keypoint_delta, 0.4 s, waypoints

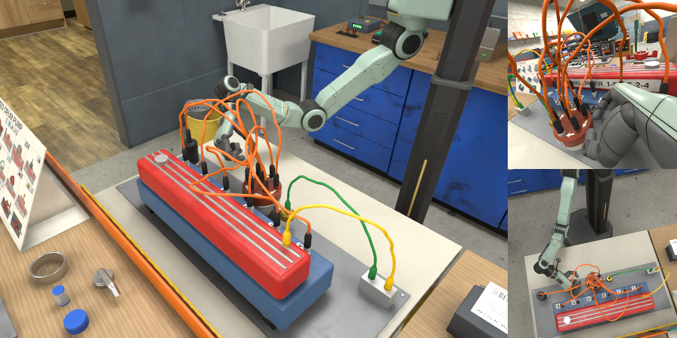R -25 664 967, 58 67 -45, -62 1 -78, 10, tips 22 36 129, 23 77 131, 8 52 89, -14 48 79. Base. Camera 1618, 0 59 81, 100 1 0

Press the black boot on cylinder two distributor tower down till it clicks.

R479504442506502520518502523t500500499i500499500m501500500r500501500 B500500500
